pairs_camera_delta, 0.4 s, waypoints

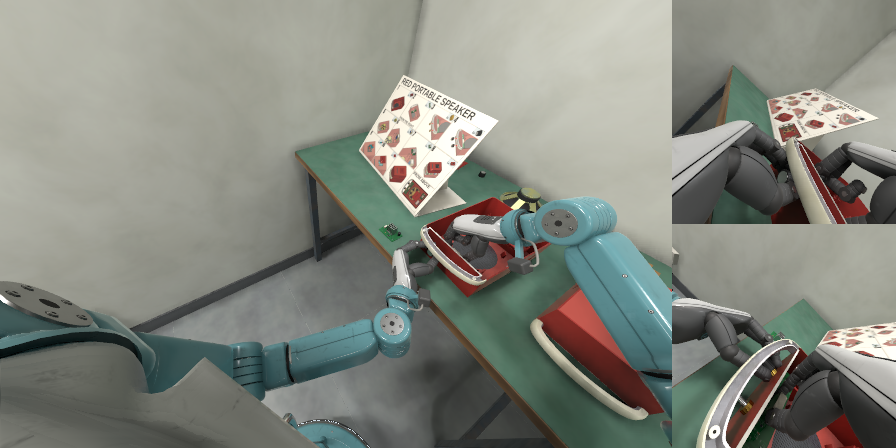R 279 67 530, 1 67 74, -52 -62 58, 10, tips 15 29 124, 15 63 125, 7 45 63. L 229 63 539, 89 -33 31, 45 59 -66, 11, tips 15 -31 124, 23 -55 125, 10 -60 124. Base. Head 29 46. Camera 479, 0 -69 -72

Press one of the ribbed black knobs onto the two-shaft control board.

R: position x=-4 y=+8 z=+3 rotation rx=-1.1 ry=-0.7 rz=-0.3 grip=+4 thumb thumb_x=+0 thumb_y=-3 thumb_z=+0 index index_x=+0 index_y=+2 index_z=+0 middle middle_x=+0 middle_y=+0 middle_z=+1 | L: position x=-6 y=+3 z=-1 grip=+5 thumb thumb_x=+0 thumb_y=+3 thumb_z=+0 index index_x=+0 index_y=-2 index_z=+0 middle middle_x=+0 middle_y=-3 middle_z=+0 | base forward=+0 left=+0 turn_left=+0.0
